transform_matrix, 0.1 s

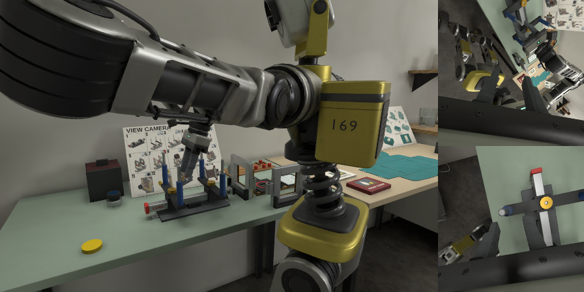R 373 73 183, 15 30 -94, 90 -44 0, 40. L 292 273 436, -3 -63 -77, 37 -73 58, 40. Base. Camera -161 613 450, 58 -78 -24, -80 -60 -1
right matrix: 0.418 0.896 0.150 0.373 0.843 -0.444 0.302 0.073 0.337 0.000 -0.941 0.183; gripper: 0.040
left matrix: 0.930 0.367 -0.031 0.292 0.267 -0.727 -0.632 0.273 -0.255 0.580 -0.774 0.436; gripper: 0.040
base: 0.000 0.000 0.000

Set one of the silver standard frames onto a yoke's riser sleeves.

right matrix: 0.373 0.918 0.135 0.372 0.874 -0.397 0.280 0.024 0.311 0.014 -0.950 0.201
left matrix: 0.836 0.542 -0.083 0.282 0.248 -0.509 -0.824 0.262 -0.489 0.669 -0.560 0.462
